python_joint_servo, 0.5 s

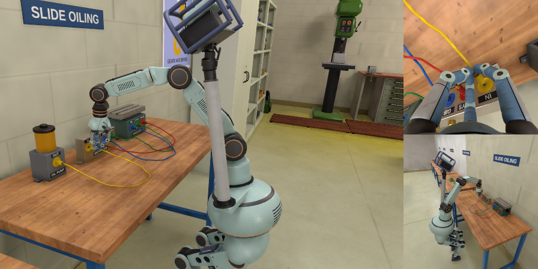R joints -33 24 76 -8 65 -4, 486 295 80, 8 2 -100, 77 63 8, 0, tips 0 -3 147, 11 7 147, -7 2 143. Torso joints 142. Base. Camera -528 1111 575, 48 -82 -32, -85 -52 5
arm.servo_j([-0.569, 0.426, 1.330, -0.146, 1.136, -0.068])
arm.gripper.move(0.000)
arm.move_thumb(0.000, -0.003, 0.147)
arm.move_index(0.011, 0.007, 0.147)
arm.move_middle(-0.007, 0.002, 0.143)
torso.move(0.142)
base.move(0.000, 0.000, 0.000)

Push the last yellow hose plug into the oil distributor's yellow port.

arm.servo_j([-0.563, 0.451, 1.292, -0.144, 1.148, -0.077])
arm.gripper.move(0.006)
arm.move_thumb(0.000, 0.014, 0.136)
arm.move_index(-0.010, -0.005, 0.133)
arm.move_middle(0.008, -0.005, 0.134)
